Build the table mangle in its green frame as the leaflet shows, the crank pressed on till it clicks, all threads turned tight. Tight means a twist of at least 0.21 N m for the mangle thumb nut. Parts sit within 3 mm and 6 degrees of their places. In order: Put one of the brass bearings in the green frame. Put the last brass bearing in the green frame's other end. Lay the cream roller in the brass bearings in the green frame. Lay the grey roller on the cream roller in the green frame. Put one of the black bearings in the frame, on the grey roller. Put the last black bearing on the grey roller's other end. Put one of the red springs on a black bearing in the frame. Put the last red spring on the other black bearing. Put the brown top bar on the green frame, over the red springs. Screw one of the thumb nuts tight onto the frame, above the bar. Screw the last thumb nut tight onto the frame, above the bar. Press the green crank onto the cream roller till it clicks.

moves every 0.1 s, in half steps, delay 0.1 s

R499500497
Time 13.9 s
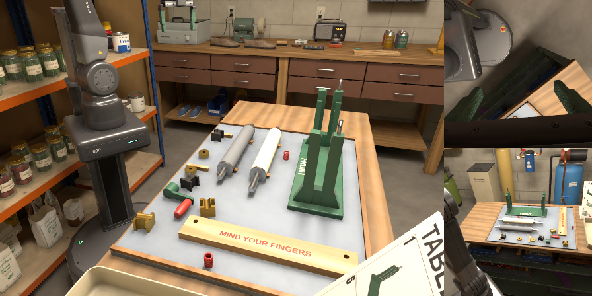C528 R461537561500600500584500555110e385460511

B505499502
B517497508
R501498496 B532495515
B545494520
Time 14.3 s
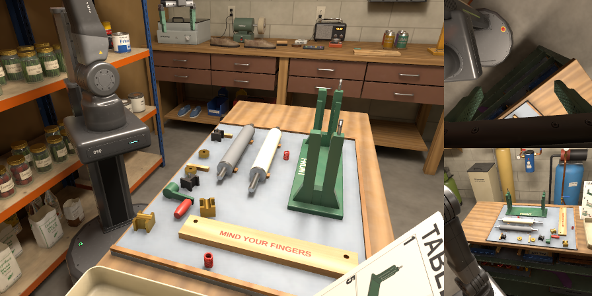C528 R462537559500600500583500556110e387460508

B553493524
B554493525
R498500499 B548493522
B537494517
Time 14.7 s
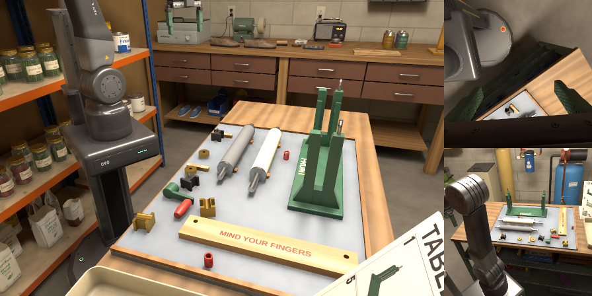C528 R471536543500600500579500562110e398460489

B523497511
hold
hold
hold
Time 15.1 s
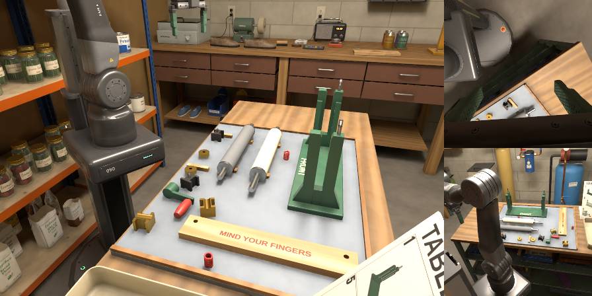C528 R474537538500600500577500564110e404460479

hold
hold
hold
hold
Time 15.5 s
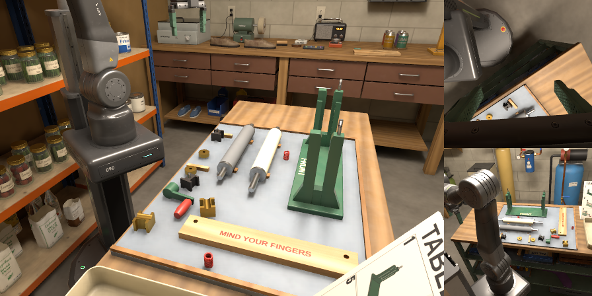C528 R473537538500600500577500564110e404460479

R498506480503502499460
R495514460504506499460
R493524432507510498460
R491532412509514499460
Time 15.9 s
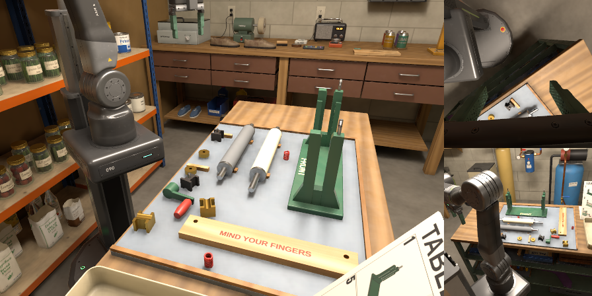C528 R473539533500600502579498561085e401461477

R488536396511516498474
R489538394511516498500
R489540392511516500500
R489540392513516500500
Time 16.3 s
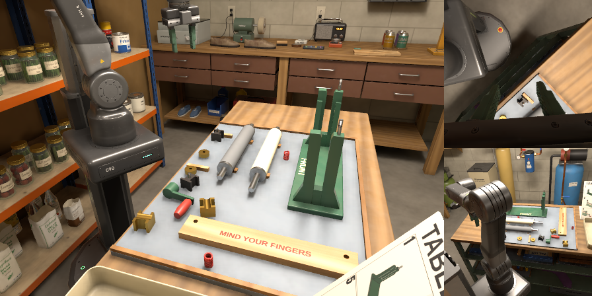C528 R471547510503599511586492551048e388463471

R489540392513516500500
R489540392511516500500
R491540393511516500500
R491540393510516501500
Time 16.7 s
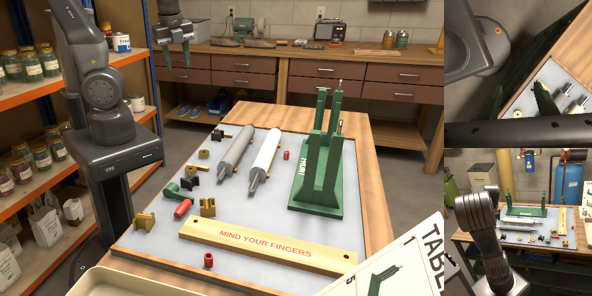C528 R468556487505598521591487539048e379464482

R492540391510516501500
R492540391512516502500
R492540391511516504500
R490540390511516504500
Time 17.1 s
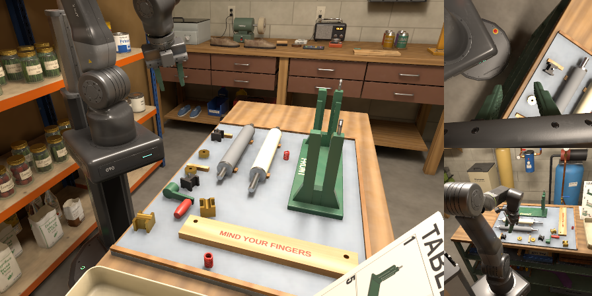C528 R466564464507595530595485526048e393461492

R491540388511516504500
R491540388511514504500
R490540390511514504500
R490540390511514504500
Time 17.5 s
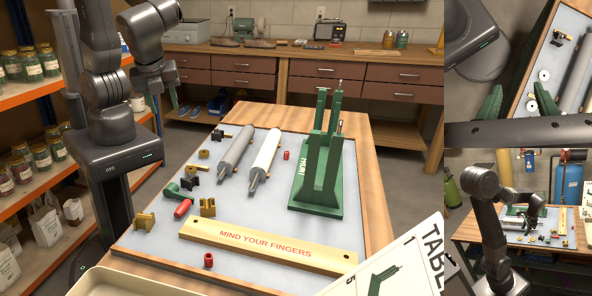C528 R464573440509592538598485514048e416460481

R490540390513514505500
R490540390513516505500
R489540392513516507500
R489540392513514507500
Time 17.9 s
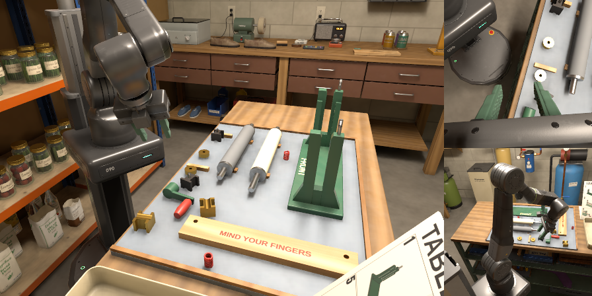C528 R461583413511588547599488499048e432468451

R491540393513514507500
R491540395513514507500
R488538396513514505500
R488538396513512505500
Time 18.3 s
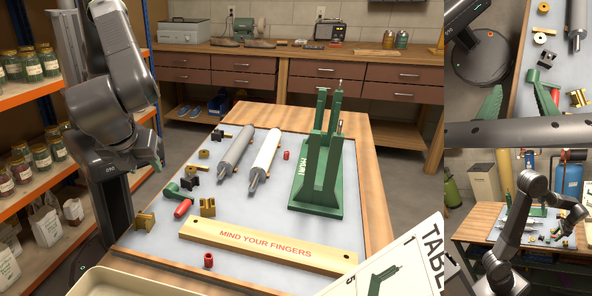C528 R459591389512583555599493487048e437482427

R491536401513512507500
R492534410511512506500
R492524433507510505500
R496516458505506504500
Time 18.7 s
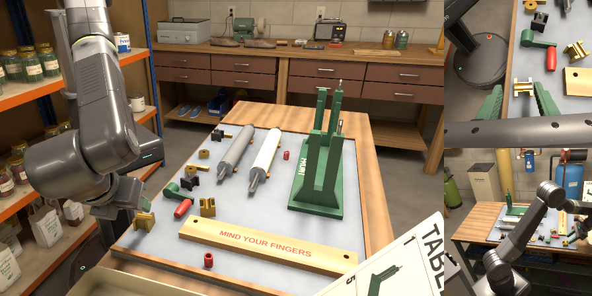C528 R457598371514578561598499480048e438495412

R500506483
hold
hold
R499498502
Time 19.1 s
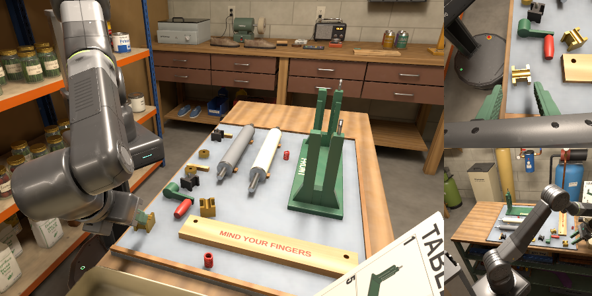C528 R457600367514577562598500478048e438500407

R501500503
R506508508
R511518517
R513526524498500499500
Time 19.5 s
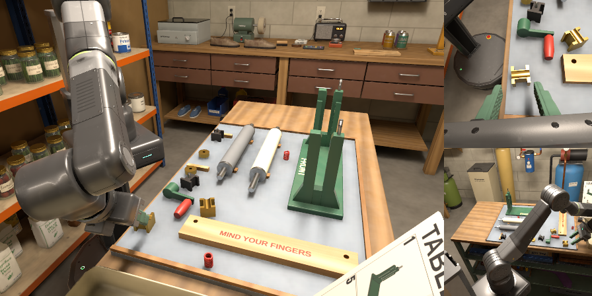C528 R458602369514577562598500478048e439500407

R511530527
R508526524
R504518518
R502510511
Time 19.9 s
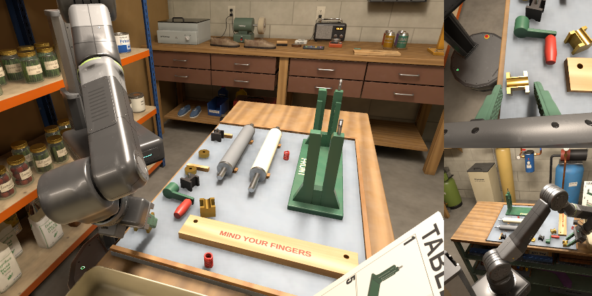C528 R460608373514578561598500478048e440501407

hold
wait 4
R499496504
hold
hold
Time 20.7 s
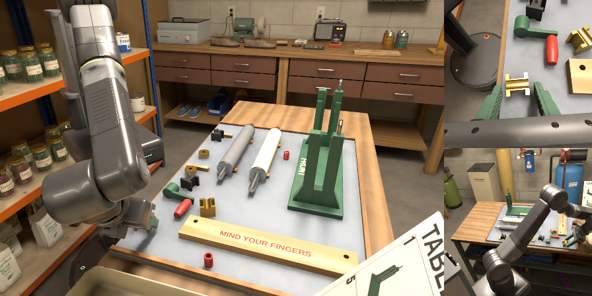C528 R460608374514578561598500478048e441501408

hold
R501498503500500500483
hold
hold
hold
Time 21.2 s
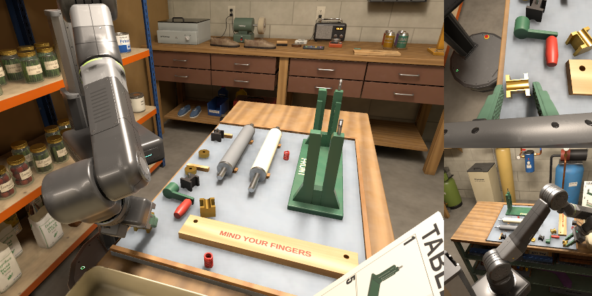C528 R460608374514578561598500478035e441500408

hold
hold
R503490503499500502497
R509474505497504501500
R527456507494512504500
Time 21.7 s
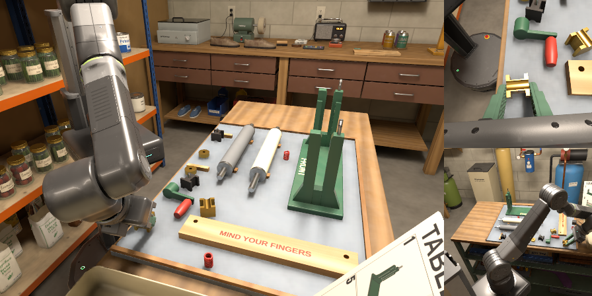C528 R460607374514578561597500478034e441500408

R551446512490526509500
R575442516489536513500
R591438518486544514500
R598436518486548514500
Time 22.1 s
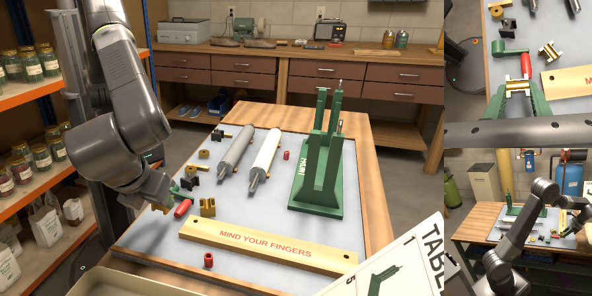C528 R473595376519584551590505457034e442491417

R597436520488550511500
R597438520488550509500
R597436520489550507500
R596436517490552503500
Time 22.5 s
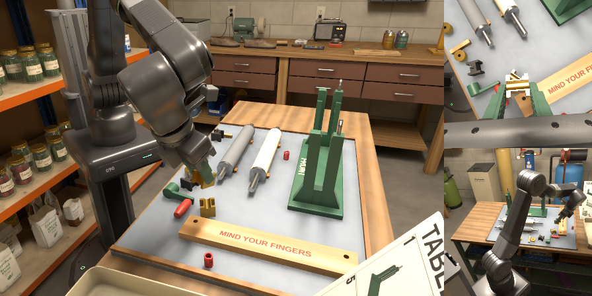C528 R495582380528590534568507427034e445482432

R596436517491552501500
R596436517492552497500
R595434519493552495500
R596434517496552494500
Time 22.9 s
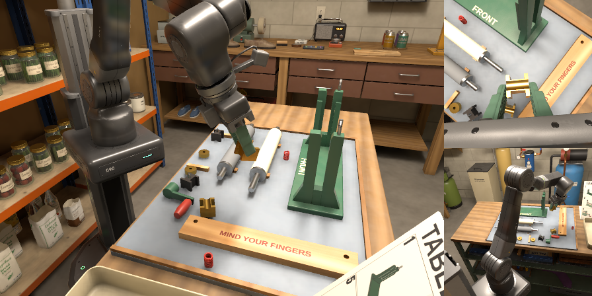C528 R519566384538592513529501404034e448475447

R598434518497552490500
R598440518496554486500
R600444518498554482500
R596464517497550478500
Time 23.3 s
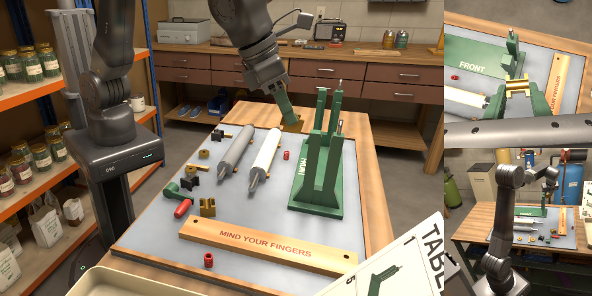C528 R538555387547588496495498400034e450473454

R582496514497542473500
R556520509498530476500
R524532504498514482500
R504528499
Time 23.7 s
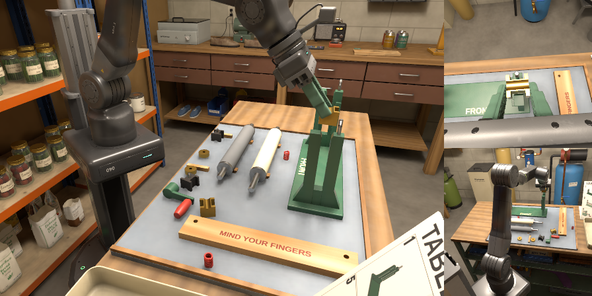C528 R555556390558579480467500405034e455474459

hold
hold
R496498501
hold
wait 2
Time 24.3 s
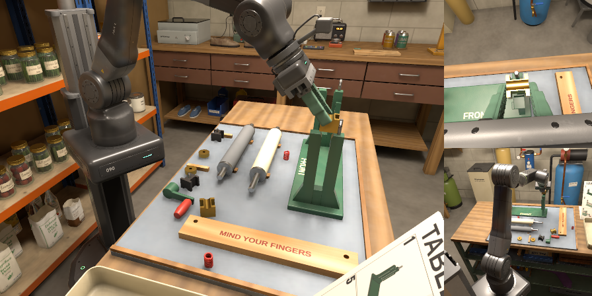C528 R554558390559578480468500405034e456474458

R496498501
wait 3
R497506501501502498500
R497514503
R499520504
R497522503
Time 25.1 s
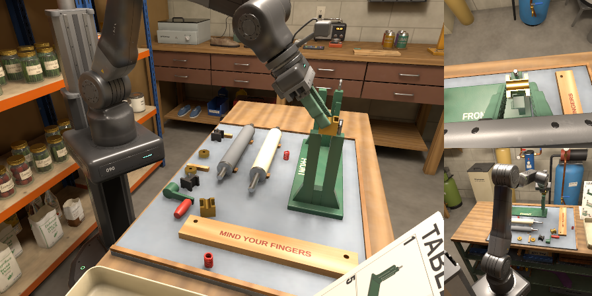C528 R554560390559578480467501406034e456475458

R497524501
R497524501
R497528501
R497534501
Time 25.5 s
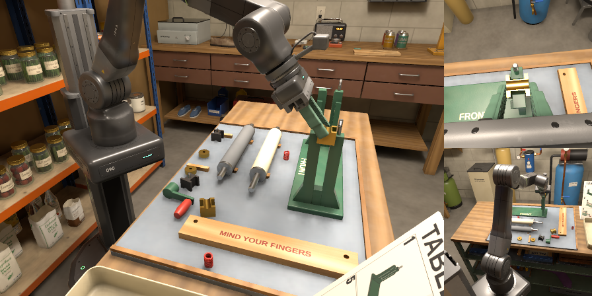C528 R554565390559578480467501406034e458476457

R497544501
R497552501
R497556501
R497558501
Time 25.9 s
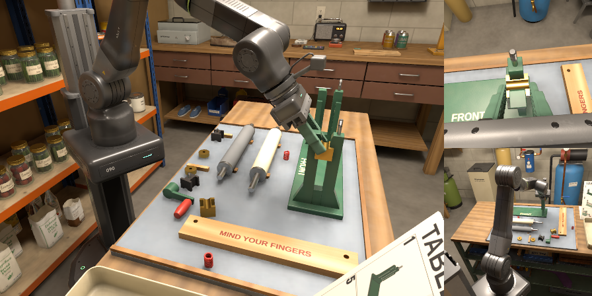C528 R554577390559578480467501406034e463480454

R497554501
R496552501
R496542501
R498532499
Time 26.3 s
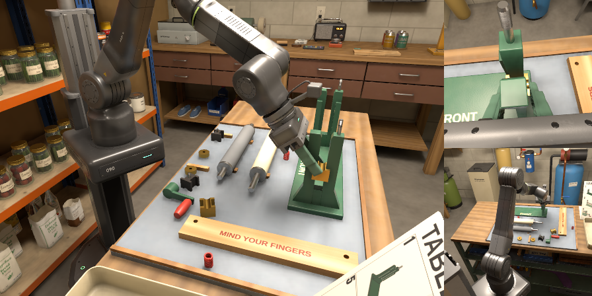C528 R554590390559578480467501406034e468484451

R498520499
R496514499
R496506499
R496502499500500500506
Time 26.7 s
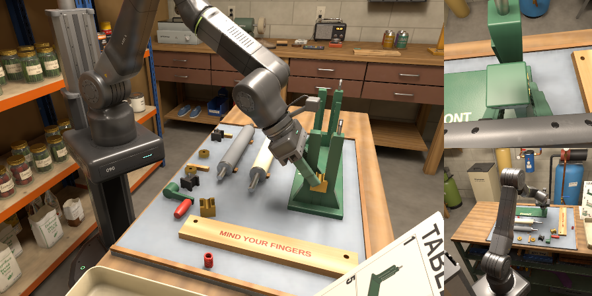C528 R554594390560578479467501406034e469485450

R496500501500500500500
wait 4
R498502499500500500511
hold
hold
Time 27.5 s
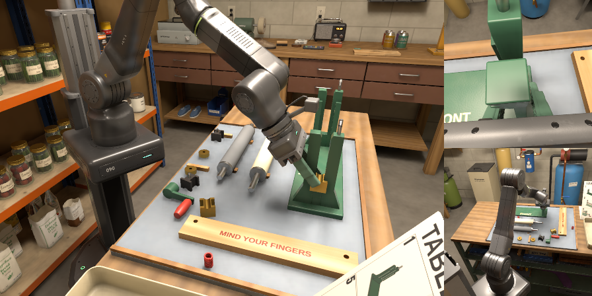C528 R554594390560577479467500406034e469485450

hold
R497498501
hold
R490488503
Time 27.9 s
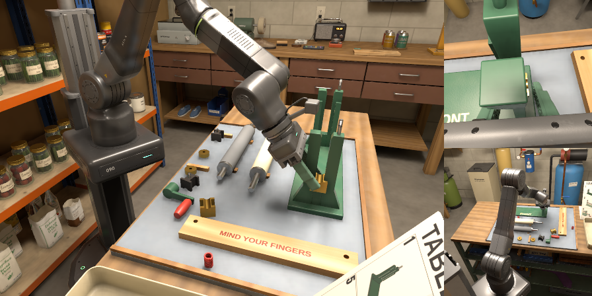C528 R554595390560578479467500406045e469486450

R481474506
R466456511
R453442517
R436442520500498500500
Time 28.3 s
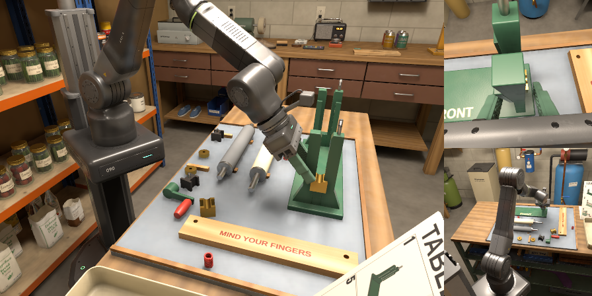C528 R549588392560577479467500406045e462479454

R415454519501496503500
R399480509501490503500
R391512495501482503500
R391536485501476503500
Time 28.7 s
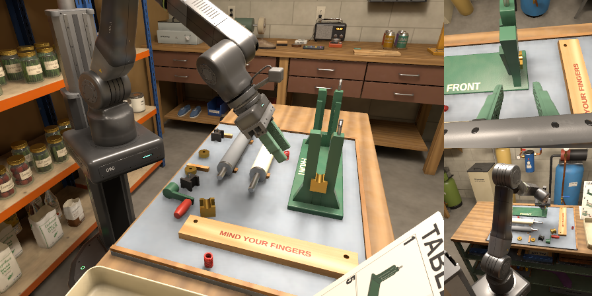C528 R533580395560578482470500405045e450472457

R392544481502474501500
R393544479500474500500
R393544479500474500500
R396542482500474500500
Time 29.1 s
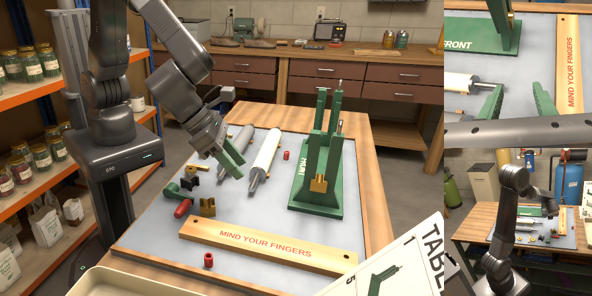C528 R510589391562578493488501401045e442472448

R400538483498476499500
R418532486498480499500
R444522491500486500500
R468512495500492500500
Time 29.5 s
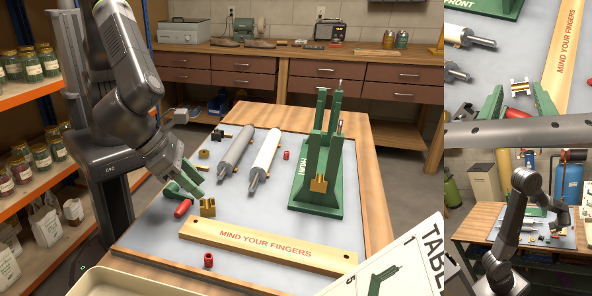C528 R489597386563578503505500400045e435475437

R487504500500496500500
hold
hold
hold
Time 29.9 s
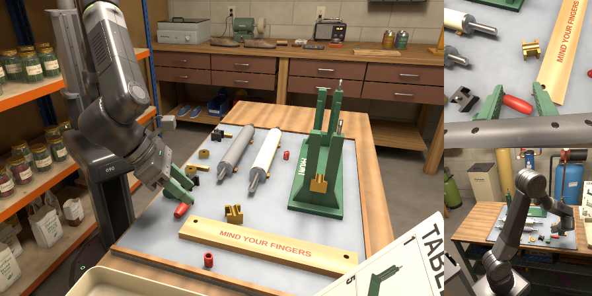C528 R485599386563578506510500400045e434476434

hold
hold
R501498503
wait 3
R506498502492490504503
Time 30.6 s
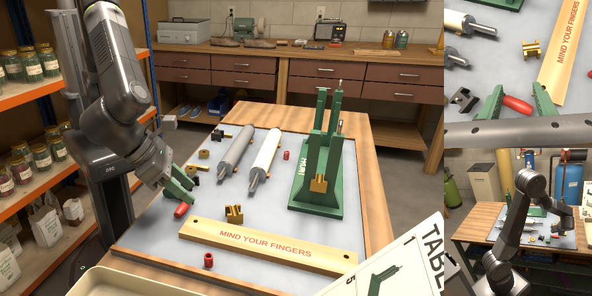C528 R485599386563578506509500400045e434476435

R513498500481478510500
R523500500471460517500
R530500498462446523500
R535498498461438526500
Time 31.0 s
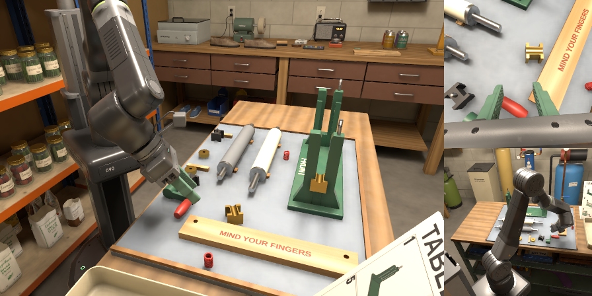C528 R489599385553584506532486406048e440476438

R535496498463434527500
R535498498467430528500
R535498498471430528500
R537496498475428527500
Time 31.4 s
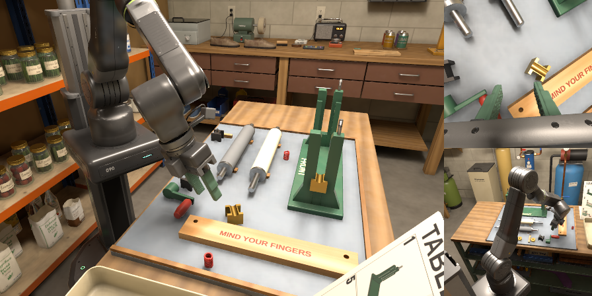C528 R496599384535594504572476435048e447477441

R535496498479426529500
R533498497484428528500
R531496496489436526500
R522496497493450521500
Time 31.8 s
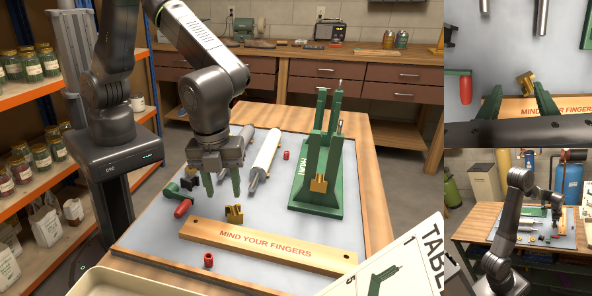C528 R504599384512599502598489487048e457481442

R513496498497466514500
R506496500500484506500
hold
R497500501
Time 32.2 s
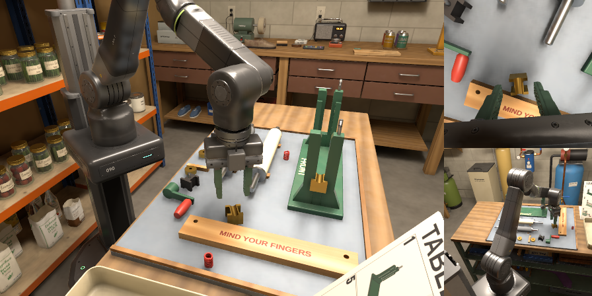C528 R508598383500600500599500514048e462484442

hold
hold
hold
R499512502
R499526502
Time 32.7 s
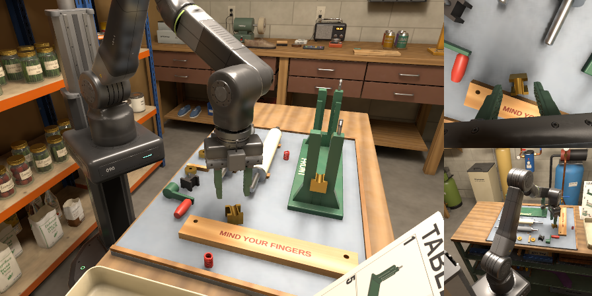C528 R508598383500600501599500514048e462484442

R499538502497500501500
R500540500
R499536502
R497526501
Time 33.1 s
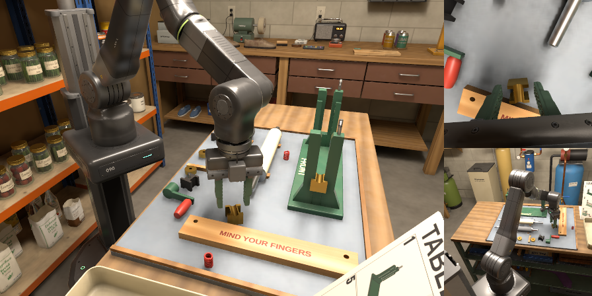C528 R508607383499600500599501514048e466488439

R497512501
hold
hold
hold
hold
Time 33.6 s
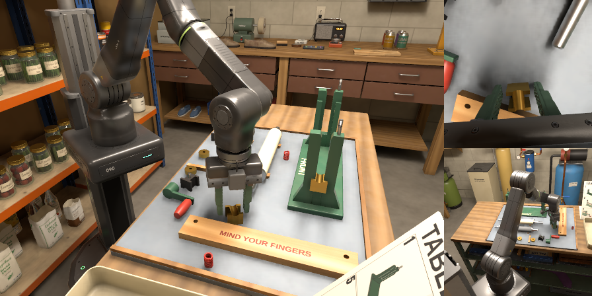C528 R508610383500600499599501514048e466489439

hold
R498498499
hold
hold
hold
R497498501500500500483
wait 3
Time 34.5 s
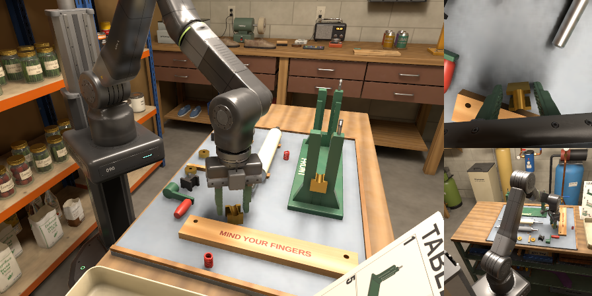C528 R508610383499600499599501514038e466489439

hold
hold
R499490502501500498497
R499472502
R484456497500496500500
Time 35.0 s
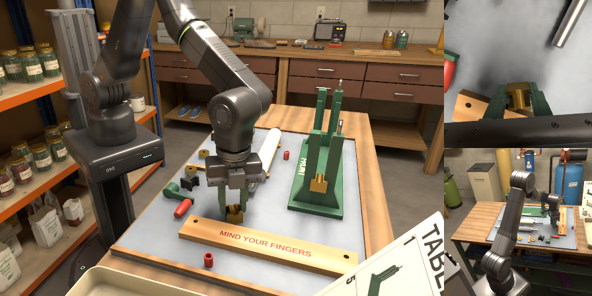C528 R508608383500600500599500514034e466489439

R460446492500488500500
R429452485500478500500
R402468478500468500500
R389486473500462500500
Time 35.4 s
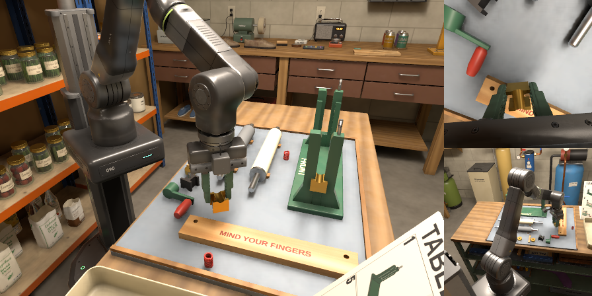C528 R497599380500600500597500526034e458483441

R386496474500460500500
R390506476500462500500
R397514478499466502500
R419522484499474502500
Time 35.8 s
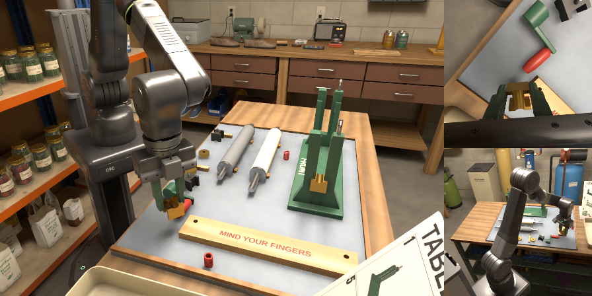C528 R472599375501600500585499553034e446478439

R452526491500484500500
R480522497500492500500
R494510500
hold
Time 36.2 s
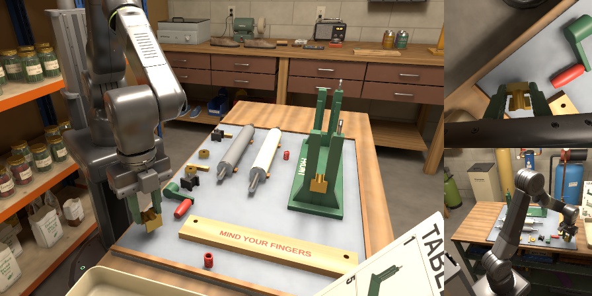C528 R463604372500600501579499562034e443479434

hold
hold
hold
R501498503
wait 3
R499512502
R499524502
